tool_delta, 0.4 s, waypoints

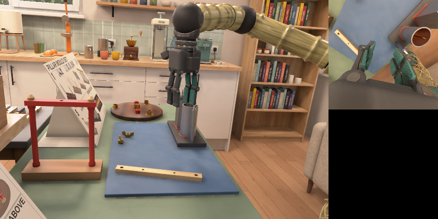R 66 192 774, 1 100 0, 83 -1 56, 50. Camera 378, 2 28 96, 100 -7 0

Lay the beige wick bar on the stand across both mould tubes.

R438411556501501432500
